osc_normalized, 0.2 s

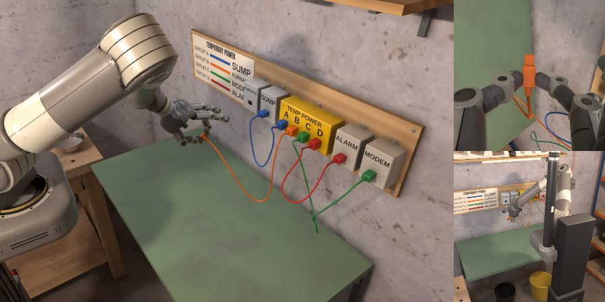R 605 144 282, 66 1 -75, 75 -8 66, 11, tips 0 -19 175, 30 95 176, 0 15 177, -30 95 177. Camera 150 -733 887, 44 70 -57, 84 -54 -1

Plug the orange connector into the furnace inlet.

[0.053, -0.013, 0.060, -0.082, -0.171, -0.144, 1.00, 0.000, 0.000, 0.000, 0.000, 0.000, 0.000, 0.000, 0.000, 0.000, 0.000, 0.000, 0.000]
